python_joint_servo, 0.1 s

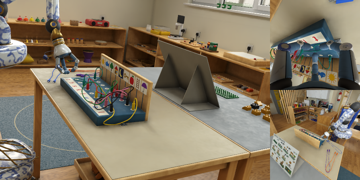R joints 8 40 -37 142 -9 -18 -34, 288 -313 813, 10 -48 -87, 99 16 2, 27, tips 0 -21 132, 19 11 133, -18 11 133. Torso joints 527. Base. Camera -654 -1544 1244, 73 61 -30, 66 -74 12
arm.servo_j([0.145, 0.700, -0.650, 2.479, -0.150, -0.322, -0.596])
arm.gripper.move(0.027)
arm.move_thumb(0.000, -0.021, 0.132)
arm.move_index(0.019, 0.011, 0.133)
arm.move_middle(-0.018, 0.011, 0.133)
torso.move(0.527)
base.move(0.000, 0.000, 0.000)

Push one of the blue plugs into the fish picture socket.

arm.servo_j([-0.069, 0.773, -0.740, 2.440, -0.117, -0.156, -0.672])
arm.move_index(0.019, 0.011, 0.132)
arm.move_middle(-0.019, 0.011, 0.132)
